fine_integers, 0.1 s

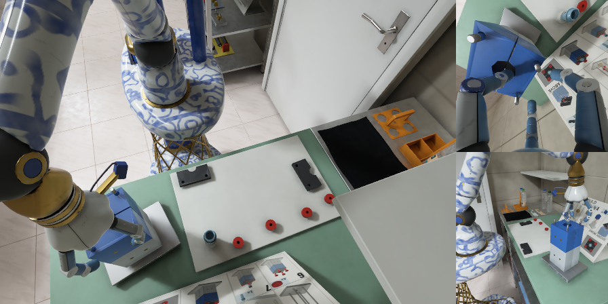R 533 -177 1069, 14 2 -99, 97 21 14, 70, tips 0 -43 146, 37 22 147, -37 21 146. Base. Camera 671 -16 1535, -46 19 -87, 33 94 3
53293,-17667,106914,19112,23728,1585,6992,0,-4304,14634,3732,2155,14665,-3715,2116,14628,0,0,0

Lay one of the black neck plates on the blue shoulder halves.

53205,-17673,107890,19110,23723,1584,7321,0,-4604,14634,4032,2255,14665,-4015,2316,14628,-12,-3,-4
